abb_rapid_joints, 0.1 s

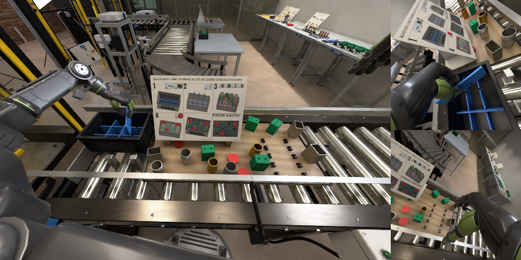R joints 138 64 -90 107 -82 98 -136, 404 -292 436, 0 0 -100, 100 0 0, 96, tips 15 -12 123, 21 106 124, 4 106 125, -13 107 122, -28 104 102. L joints 86 65 -81 68 117 -79 -67, 511 416 156, -1 6 -100, -39 92 6, 0, tips 16 -39 124, 24 -55 125, 7 -53 125, -10 -43 56, -22 -42 51. Torso joints 462. Base. Head 10 47. Camera 101 14 558, 67 12 -73, 17 -98 0
T_ROB_R: MoveAbsJ [137.7,63.9,-89.6,107.5,-82.5,98.1,-135.8], vmax, fine, tool0;
T_ROB_R: g_MoveTo 96.0;
T_ROB_R: Set_thumb [15.0,-12.0,123.1];
T_ROB_R: Set_index [21.1,105.6,124.2];
T_ROB_R: Set_middle [4.0,106.3,125.3];
T_ROB_R: Set_ring [-12.5,106.7,121.6];
T_ROB_R: Set_little [-28.1,104.4,102.2];
T_ROB_L: MoveAbsJ [85.8,65.3,-81.2,68.0,116.8,-78.8,-66.6], vmax, fine, tool0;
T_ROB_L: g_MoveTo 0.5;
T_ROB_L: Set_thumb [15.8,-38.9,124.4];
T_ROB_L: Set_index [24.2,-55.3,124.9];
T_ROB_L: Set_middle [6.6,-53.5,124.8];
T_ROB_L: Set_ring [-10.3,-42.7,55.7];
T_ROB_L: Set_little [-21.8,-41.6,51.0];
Set_torso [462.2];
Set_base [0.0,0.0,0.0];
Set_head [10.0,46.9];

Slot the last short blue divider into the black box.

T_ROB_R: Set_thumb [14.9,-12.0,123.1];
T_ROB_L: MoveAbsJ [83.1,64.2,-80.7,65.9,118.4,-79.9,-73.9], vmax, fine, tool0;
T_ROB_L: g_MoveTo 0.0;
T_ROB_L: Set_thumb [16.5,-50.4,120.5];
T_ROB_L: Set_index [23.1,-50.4,123.0];
T_ROB_L: Set_middle [5.3,-45.2,120.4];
T_ROB_L: Set_ring [-10.6,-42.2,56.1];
T_ROB_L: Set_little [-21.1,-40.8,51.9];
Set_base [0.0,0.2,0.0];
